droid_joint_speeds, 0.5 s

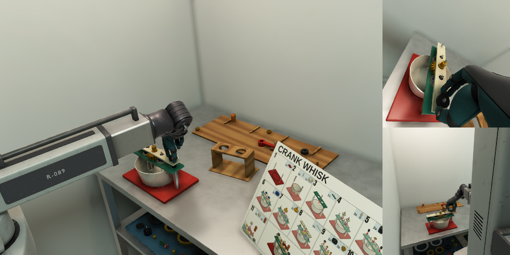R joints 1 91 99 37 -84 -79, 638 107 1010, 0 0 -100, 23 97 0, 30, tips 15 25 122, 24 70 123, 6 70 123, -8 31 78, -18 32 70. Torso joints 696. Base. Camera 176 -913 1701, 42 78 -47, 84 -52 -11

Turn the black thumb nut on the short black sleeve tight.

[-0.02, 0.00, -0.038, -0.08, 0.22, 0.31, 0.73, 0.001, 0.000, 0.001, -0.001, -0.007, 0.002, 0.000, -0.011, 0.000, 0.000, 0.000, 0.000, 0.000, 0.000, 0.000, 0.000, 0.000, 0.000, 0.000]
